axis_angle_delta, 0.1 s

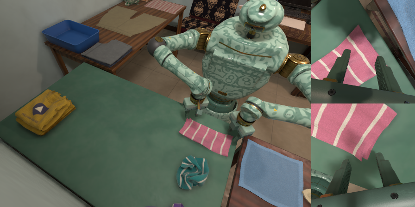R 495 -104 831, 0 0 -100, 63 -77 0, 44. L 503 114 831, 1 0 -100, 74 67 1, 44. Base. Camera 1053 -38 1541, -57 -29 -77, -49 87 3

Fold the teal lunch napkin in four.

right position: 0.0 0.0 0.4; rotation: -0.79 0.61 0.05 0.3
left position: 0.0 0.0 0.4; rotation: 0.78 0.63 0.01 0.3
base: 0.0 0.0 0.0
